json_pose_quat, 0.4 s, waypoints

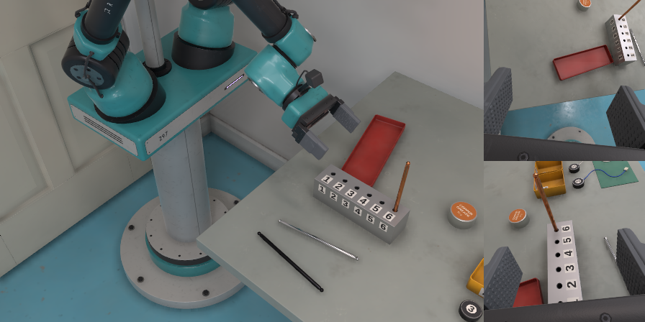R 617 -109 201, 92 -7 -38, -7 -100 1, 94. L 484 319 344, 70 -38 -61, -34 -92 18, 94. Camera 994 -824 937, -46 53 -71, 78 63 -3
{"right": {"position": [0.617, -0.109, 0.201], "rotation": [0.025, 0.829, -0.027, 0.557], "gripper": 0.094}, "left": {"position": [0.484, 0.319, 0.344], "rotation": [0.157, 0.888, -0.121, 0.415], "gripper": 0.094}}

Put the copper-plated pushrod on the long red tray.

{"right": {"position": [0.683, -0.083, 0.162], "rotation": [0.067, 0.724, -0.071, 0.683]}, "left": {"position": [0.484, 0.318, 0.344], "rotation": [0.158, 0.888, -0.121, 0.415]}}
